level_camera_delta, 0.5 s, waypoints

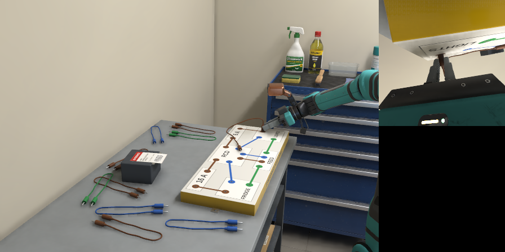R 317 640 1669, -86 49 12, -14 0 -99, 12. Base. Camera 703, 0 35 94, 100 1 0

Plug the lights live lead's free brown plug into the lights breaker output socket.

R499497500500500498515 B500500500
